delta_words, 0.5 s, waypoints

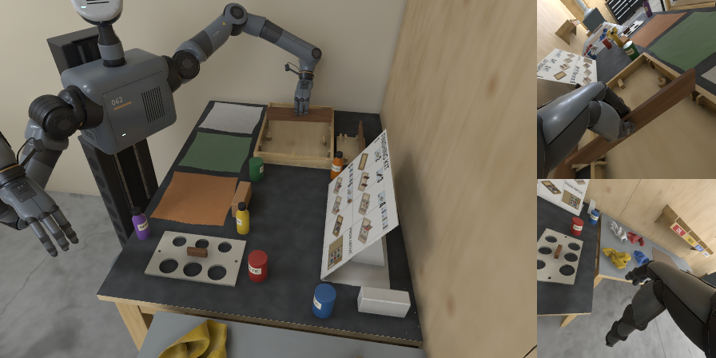R -483 612 546, 0 100 0, 78 0 -62, 96, tips 17 -13 122, 29 106 123, 6 107 125, -18 107 121. L 139 755 1362, -1 100 1, 16 -1 99, 2, tips 17 -36 124, 24 -54 125, 6 -54 124, -13 -54 121. Base. Camera 1679, 1 64 77, 100 -1 0

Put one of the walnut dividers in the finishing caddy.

R right 0 L left 1 down 5 tipaway 1 cw 2 tipleft 1 close 2t505472488i498520491m500506497r500503499 B500500500
